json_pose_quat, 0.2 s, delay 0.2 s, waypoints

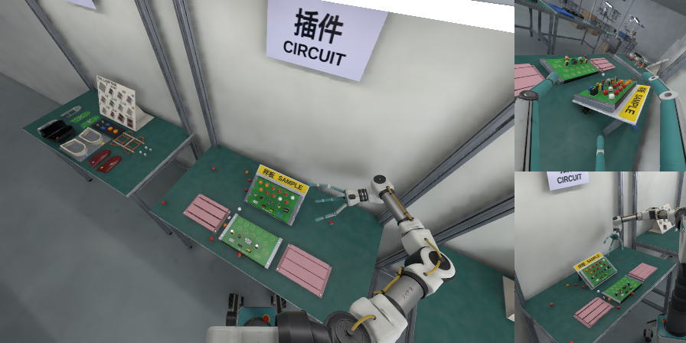R 569 -295 933, 4 92 -38, 100 -6 -3, 175, tips 0 -96 200, 84 49 200, -83 48 200. Base. Camera 76 -11 1881, 58 1 -81, 0 -100 -1
{"arm": {"position": [0.569, -0.295, 0.933], "rotation": [0.392, -0.611, -0.564, -0.394], "gripper": 0.175, "thumb": [0.000, -0.096, 0.200], "index": [0.084, 0.049, 0.200], "middle": [-0.083, 0.048, 0.200]}, "base": [0.000, 0.000, 0.000]}

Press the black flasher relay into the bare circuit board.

{"arm": {"position": [0.566, -0.298, 0.917], "rotation": [0.452, -0.641, -0.493, -0.378], "middle": [-0.083, 0.049, 0.200]}, "base": [0.000, 0.001, 0.000]}
